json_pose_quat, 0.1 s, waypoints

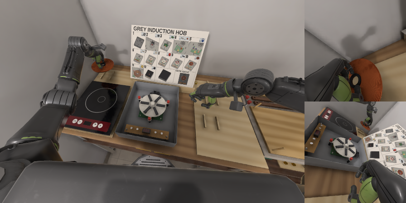R 383 -209 132, 0 -1 -100, 57 82 0, 12, tips 18 28 107, 17 66 108, 6 43 74, -10 40 66, -22 39 59. L 692 377 112, 2 0 -100, -99 -12 -2, 20, tips 18 -24 107, 16 -73 108, 6 -45 63, -10 -43 56, -22 -41 51. Base. Head 3 55. Camera 96 4 546, 57 3 -82, 5 -100 0
{"right": {"position": [0.383, -0.209, 0.132], "rotation": [0.003, 0.296, 0.955, -0.002], "gripper": 0.012, "thumb": [0.018, 0.028, 0.107], "index": [0.017, 0.066, 0.108], "middle": [0.006, 0.043, 0.074], "ring": [-0.010, 0.040, 0.066], "little": [-0.022, 0.039, 0.059]}, "left": {"position": [0.692, 0.377, 0.112], "rotation": [0.007, -0.749, 0.662, -0.008], "gripper": 0.020, "thumb": [0.018, -0.024, 0.107], "index": [0.016, -0.073, 0.108], "middle": [0.006, -0.045, 0.063], "ring": [-0.010, -0.043, 0.056], "little": [-0.022, -0.041, 0.051]}, "base": [0.000, 0.000, 0.000], "head": [0.048, 0.957]}

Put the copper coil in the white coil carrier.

{"right": {"gripper": 0.013, "middle": [0.006, 0.044, 0.074], "ring": [-0.010, 0.040, 0.065], "little": [-0.021, 0.039, 0.059]}, "left": {"position": [0.692, 0.377, 0.118], "gripper": 0.005, "thumb": [0.019, -0.047, 0.097], "index": [0.021, -0.051, 0.096], "little": [-0.021, -0.041, 0.051]}, "head": [0.054, 0.955]}
